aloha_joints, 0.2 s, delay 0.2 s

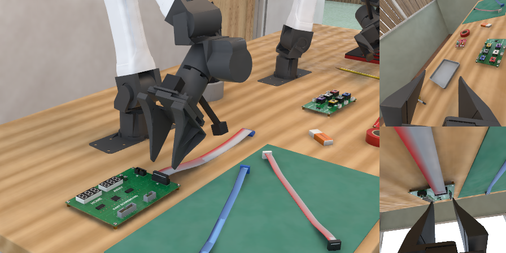R joints -5 -19 143 46 136 76, 252 -410 848, 6 -73 -68, 100 9 -1, 43. L joints -60 10 126 66 24 28, 301 387 931, 71 -59 -37, -68 -45 -58, 75. Camera 808 -1002 1242, -60 70 -38, 75 66 2
[-1.041, 0.175, 2.195, 1.155, 0.415, 0.483, 1.00, -0.085, -0.328, 2.487, 0.804, 2.378, 1.318, 0.57]

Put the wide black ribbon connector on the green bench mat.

[-1.041, 0.175, 2.195, 1.155, 0.415, 0.483, 1.00, -0.121, -0.318, 2.539, 0.699, 2.367, 1.267, 0.57]
